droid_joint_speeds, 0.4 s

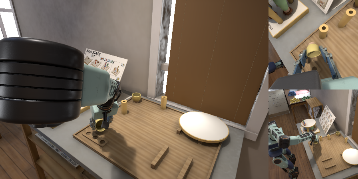R joints 77 82 65 115 -73 39 -39, 473 -56 58, 22 44 -87, 89 -45 0, 54. Torso joints 427. Base. Camera 52 -542 539, 73 52 -44, 59 -81 2

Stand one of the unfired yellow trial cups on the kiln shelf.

[-0.30, -0.47, 0.25, 0.21, -0.04, 0.21, 0.39, 0.73, 0.001, 0.000, 0.000, 0.000]
